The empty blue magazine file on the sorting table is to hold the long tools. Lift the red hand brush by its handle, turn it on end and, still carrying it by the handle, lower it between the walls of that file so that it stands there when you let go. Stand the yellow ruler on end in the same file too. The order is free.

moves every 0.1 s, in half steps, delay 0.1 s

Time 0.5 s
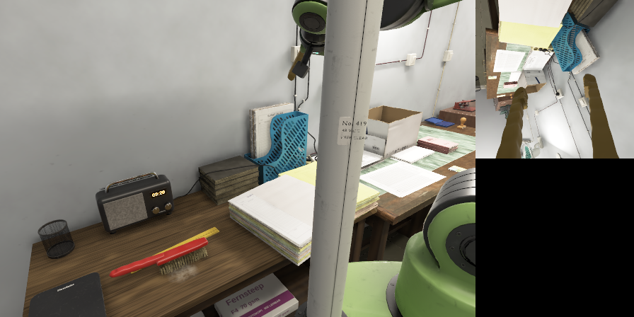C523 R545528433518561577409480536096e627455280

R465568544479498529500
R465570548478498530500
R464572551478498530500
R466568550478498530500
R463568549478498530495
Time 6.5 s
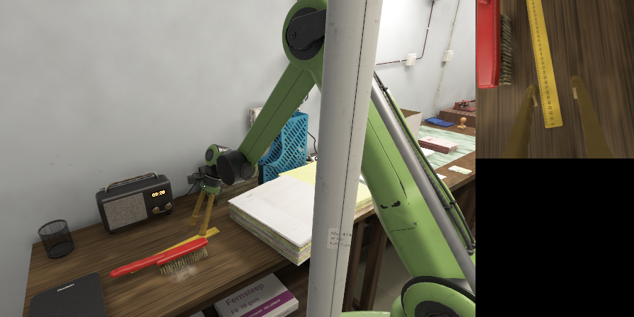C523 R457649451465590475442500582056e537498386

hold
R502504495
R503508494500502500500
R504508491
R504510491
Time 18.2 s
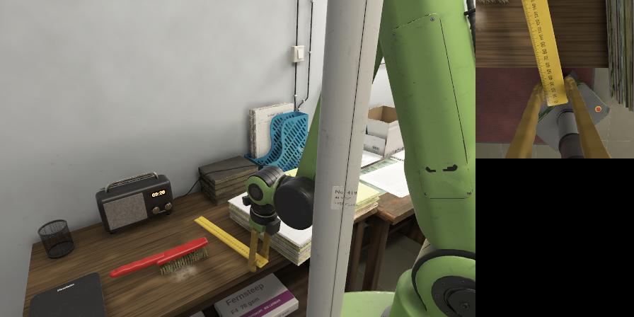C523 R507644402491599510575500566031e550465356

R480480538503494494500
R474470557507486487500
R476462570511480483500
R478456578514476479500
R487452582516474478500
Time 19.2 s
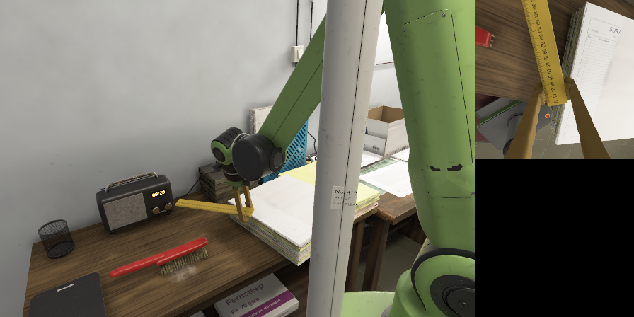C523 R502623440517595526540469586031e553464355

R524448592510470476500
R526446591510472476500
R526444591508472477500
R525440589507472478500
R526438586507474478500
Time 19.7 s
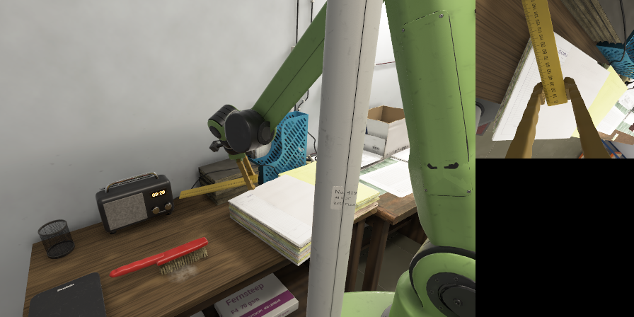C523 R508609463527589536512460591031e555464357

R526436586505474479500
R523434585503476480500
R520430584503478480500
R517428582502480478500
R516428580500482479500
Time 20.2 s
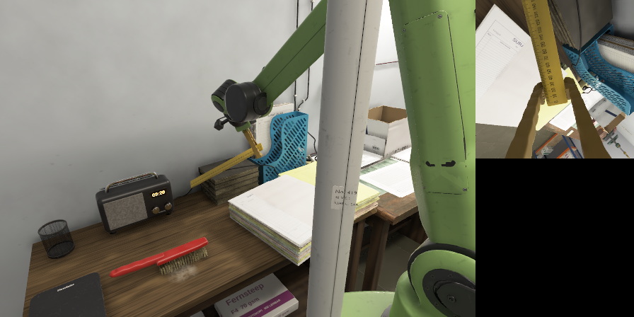C523 R514591487534583544483459590031e558464359

R511426580499482480500
R510424578498484479500
R509424577497486477500
R507426578494490476500
R510426578493492474500
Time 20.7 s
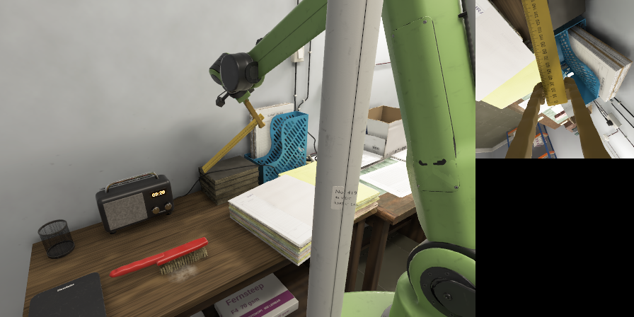C523 R518571509543577546462469587031e556466365

R513428579489494472500
R517432579488496470500
R527444576488498470500
R536456572488500470500
R539472556492502477500
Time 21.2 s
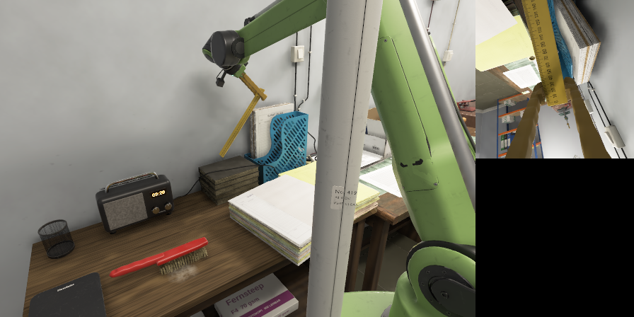C523 R523551532560569540453491588031e549475382

R536486538497502486500
R522494516499500494500
hold
R497502499
hold
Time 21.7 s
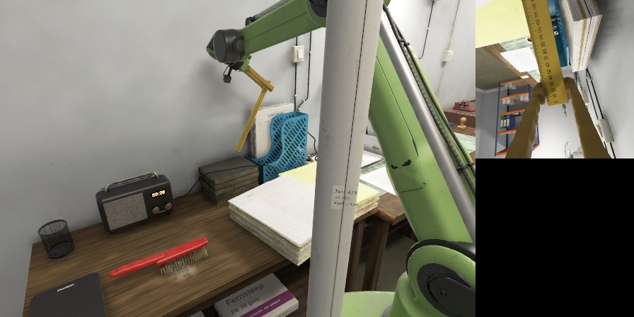C523 R530547541568564536453500588031e548480390

R502502499
R514504509502500499500
R531510520503500496500
R551520532506500490500
R562528539510500481500
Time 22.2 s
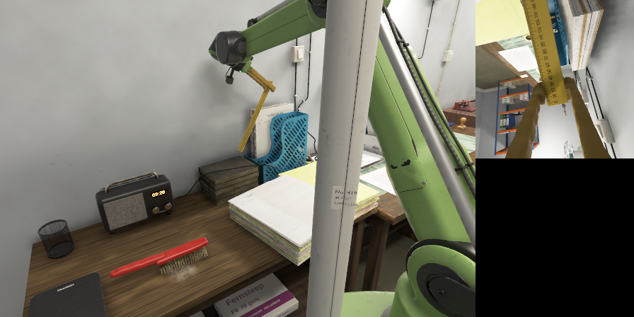C523 R534548544569562537453500588031e548481391

R565534540515500474500
R562538539518500470500
R561542538519500467500
R559548534519500467500
R557560535515500474500
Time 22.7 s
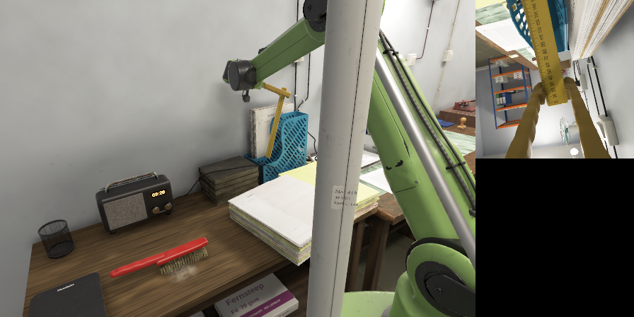C523 R552558555582538544453499588031e549487400

R559570534510502481500
R552574529506502490500
R538570520
R522558511
R510544506
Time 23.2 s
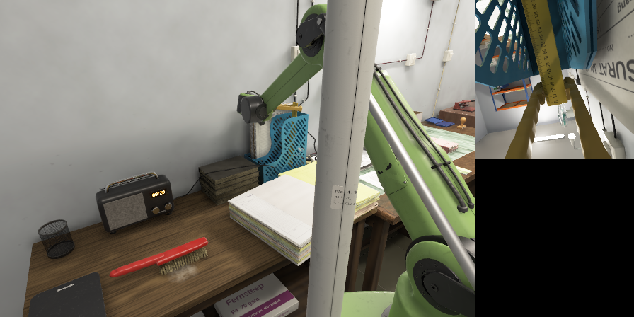C523 R566576563587521546454499589031e549499413

R503524501
hold
hold
hold
hold
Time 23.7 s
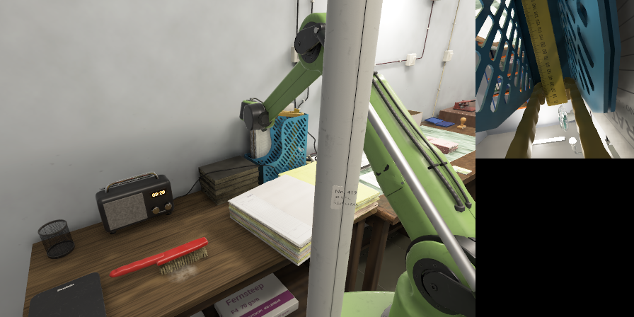C523 R568582564586521546454499589031e549501416

hold
R499498498
hold
R499498498
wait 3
R499502498
R501504497
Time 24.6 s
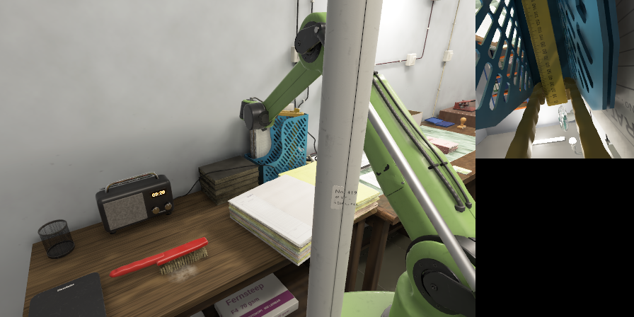C523 R568582564586521546454499589031e549501416

R501504497
R502504499
R502508499
R499510498
R499510498
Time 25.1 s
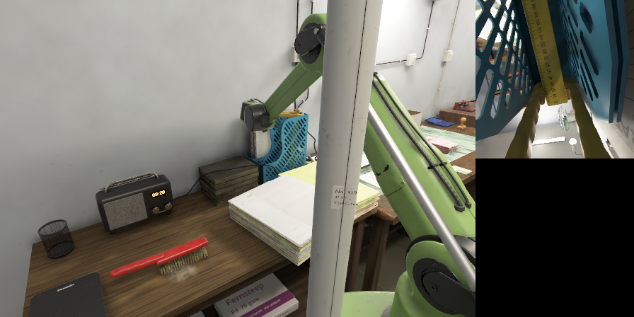C523 R568584564586521546454499589031e549502416

R499510498
R499500498
hold
hold
hold
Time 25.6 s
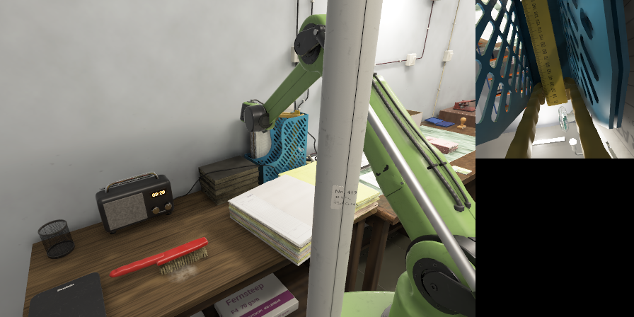C523 R568584564586521546454499589031e549502416

hold
hold
R499500498500500500510
R499500498500500500505
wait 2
R495494496
R488476490
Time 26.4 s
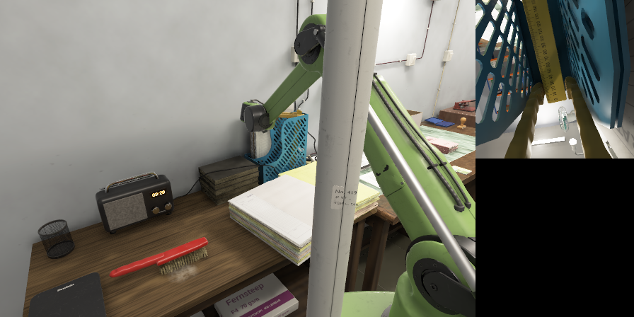C523 R568584564586521546454499589036e549502416

R475460484
R454452473
R436454457500498500500
R427456439498496505500
R431462426498494513500
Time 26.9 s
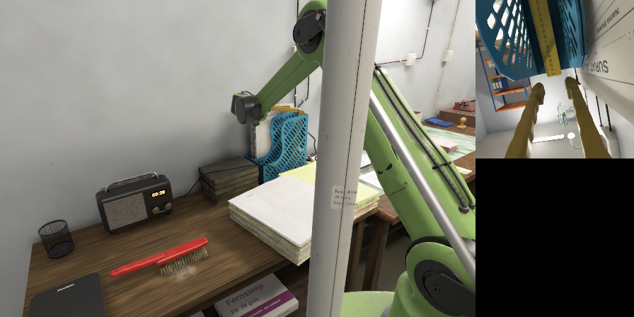C523 R557573557586522547452499588036e547496410

R438472418496492518500
R439478412492490523500
R436484410492490527500
R432490411492490532500
R428500416490490532500
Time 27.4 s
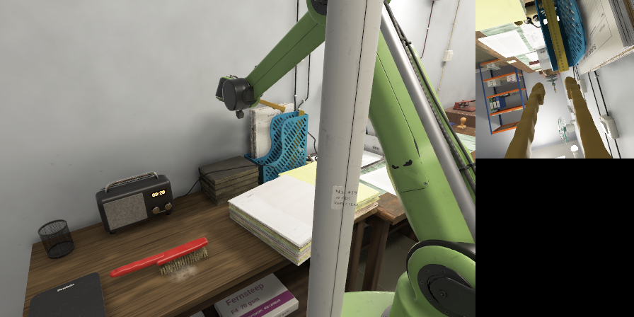C523 R539566534575542552446493584036e547480389

R424506418490490532500
R419514421490492532500
R418520423488492533500
R417524426488492536500
R416526427488494536500
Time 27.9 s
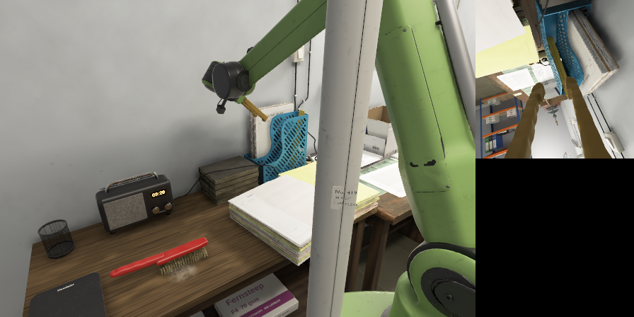C523 R518569513553566553442483580036e552469370

R414530428487494534500
R415534430486494533504
R417536429486496533500
R417538429486496533507
R418540428483496532500
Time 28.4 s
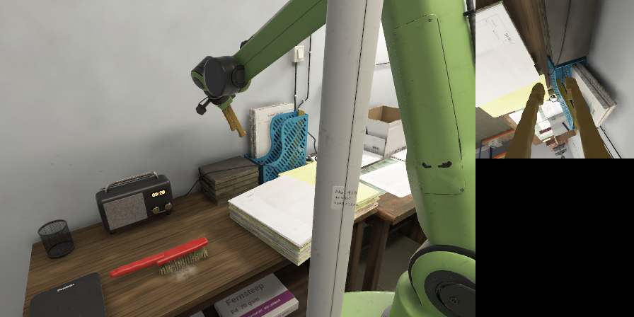C523 R495578494528584546445474579038e554465360

R421538429483496532506
R422540426483496532500
R422540422482498530504
R425540422481498528500
R426540421480496526503
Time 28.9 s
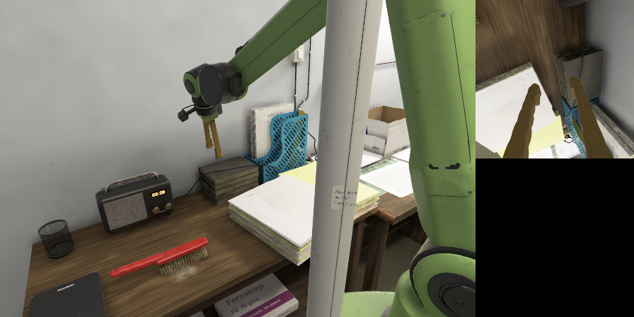C523 R472589472499595532451472582050e554464355

R429540418478496527500
R432538416478498527503
R434538415477498526500
R436538414476496524503
R436540414476496524500
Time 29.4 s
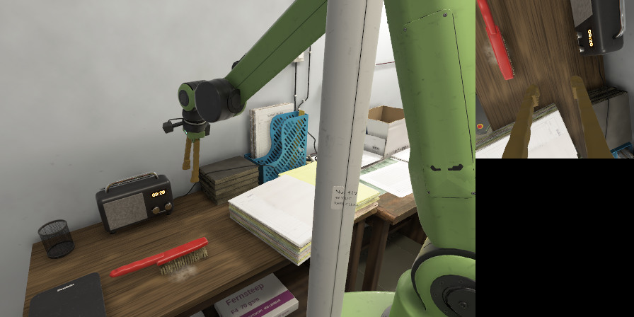C523 R456598451478596515454476586057e553464354

R437540411477496521500
R439540410476496519500
R440540409475496520500
R443540410475496520500
R442542413474494519500
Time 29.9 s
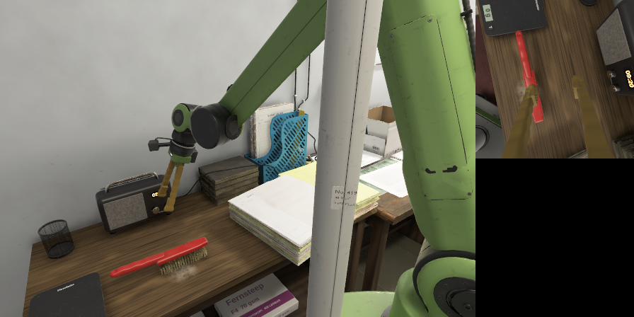C523 R438609424458590492455487588059e546467356

R442544413475494518500
R442548417476494515500
R446550425478494514500
R449552439482496509500
R459546454488496507500
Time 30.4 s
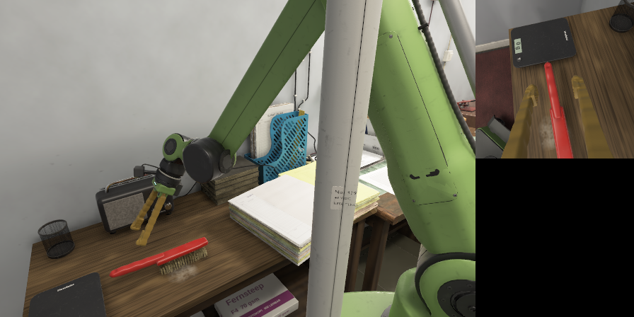C523 R424620405447581475453497588059e535472361

R472536472493498504500
R487520489
R495508496
hold
R499502498
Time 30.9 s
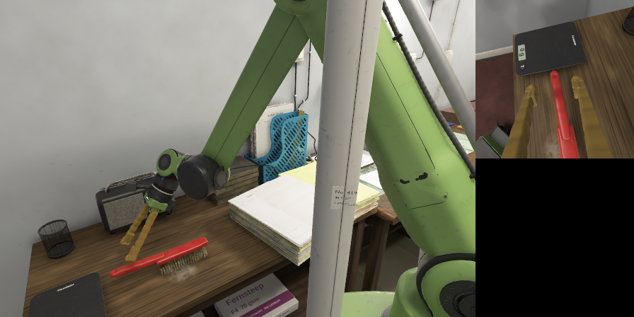C523 R419626400446579470452500588059e527477365

hold
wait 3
R500524500
R498546501500500500488
R496558500
R494556497499500498485
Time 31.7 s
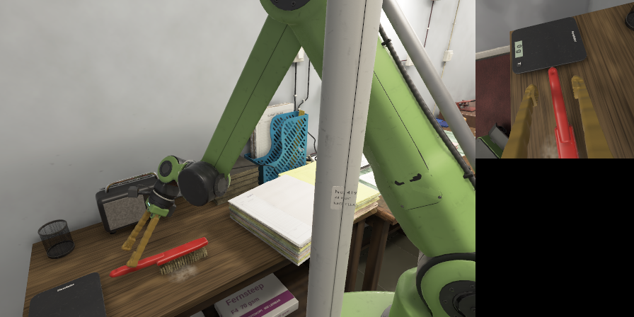C523 R419632400446578470452500588058e524479367

R493546495
R493536495
R496518497
R497508499
R499502498
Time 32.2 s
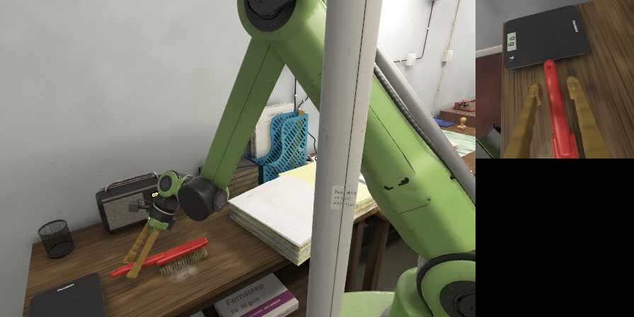C523 R418641400446579470452500588044e516486371

R499500498500500500460
R499500498500500500460
R499502498502500499460
R501502497502500499460
hold
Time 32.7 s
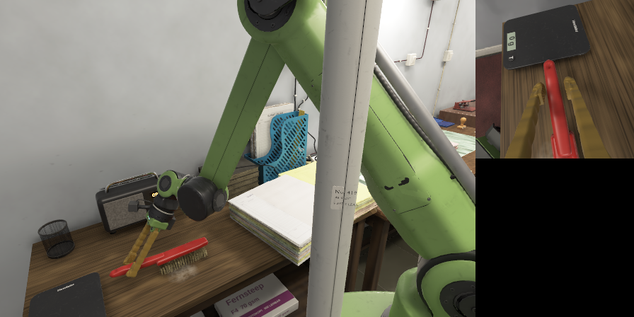C523 R418641400446579470452500588029e516486371

hold
hold
R499502498
hold
hold
R503482501503500496505
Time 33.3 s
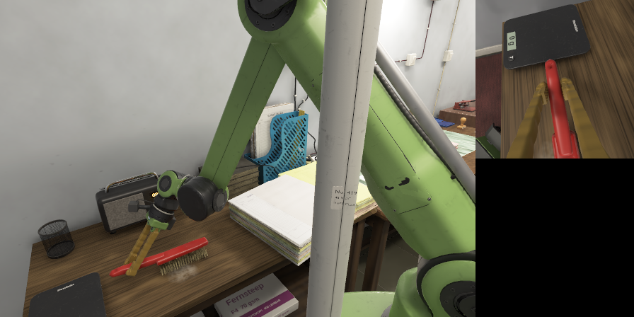C523 R418641400446579470452500588021e516485371

R509460504507500487500
R519444506512500480500
R526436511515500474500
R533432514518500470500
R536436517519500467500
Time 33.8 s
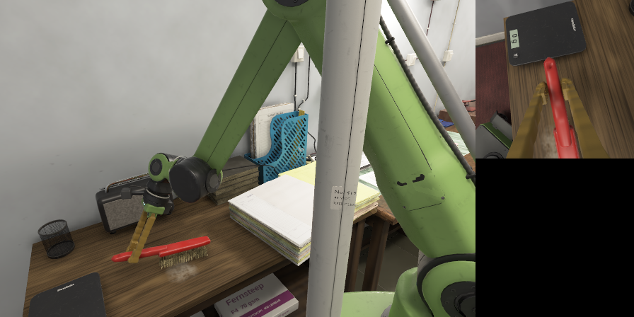C523 R422630402458588476452500587022e525477363

R538442520521500466500
R542444523521500466500
R549444524521500466500
R555442527521500466500
R559438530520500465500
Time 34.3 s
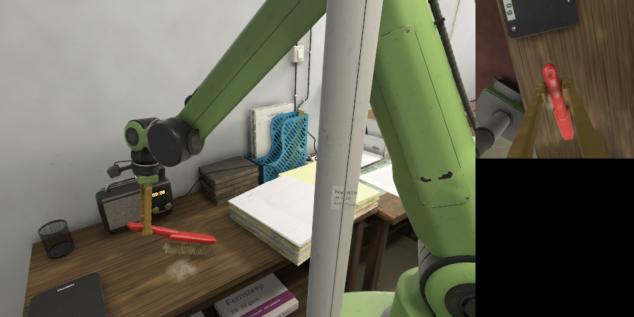C523 R433613408487599493451500587022e536469353

R561436533520500465500
R560436536516498471500
R563434541514498475500
R560434557513500477500
R553440569514500479500
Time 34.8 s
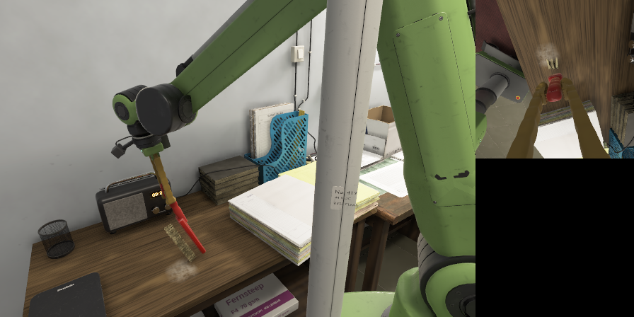C523 R452593420517598509451500587022e545465348

R550442580515500476500
R545444585515500476500
R541450589515498476500
R544452590516498475500
R543454593517500473500
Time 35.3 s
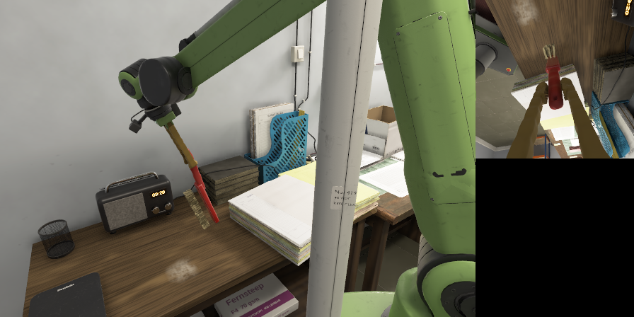C523 R464579440534592519451500587021e545466351

R543458593517500473500
R545460596517498473500
R546462595517498473500
R546464595517500473500
R545468596518500470500
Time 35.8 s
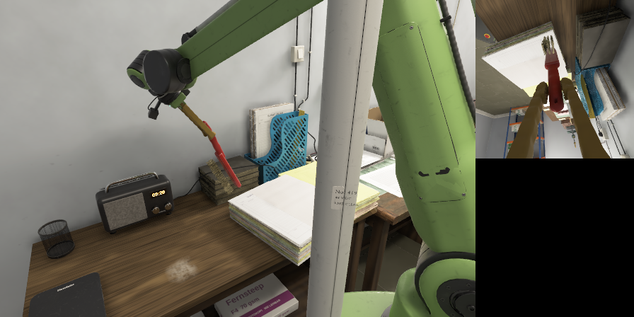C523 R476567467555578531450500587021e541469359

R546474598518500470500
R542478600518498470500
R539482604518498470500
R535486604516500471500
R532488607516500471500
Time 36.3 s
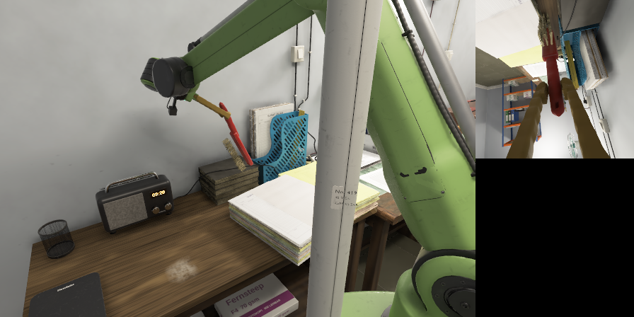C523 R489559494572556541451500587022e534476371

R531490604515498474500
R529492598514498479500
R528496582511498483490
R529498562507498487500
R523500540503498494500
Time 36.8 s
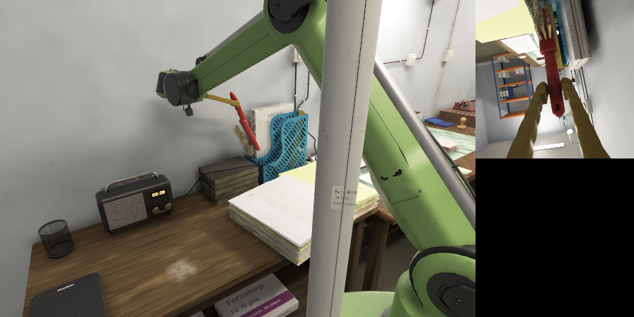C523 R497556521582535546451500587022e528487387

R515500519
hold
R498500496502500499500
hold
hold
